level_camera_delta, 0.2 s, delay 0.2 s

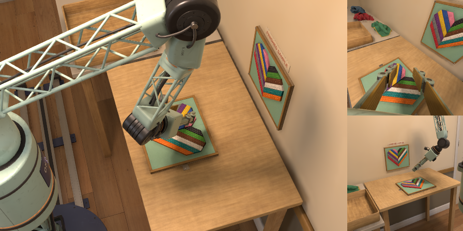R -12 1373 980, 36 69 63, 87 0 -49, 60. Camera 2343, -3 82 58, 100 3 0

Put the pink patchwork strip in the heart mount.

done
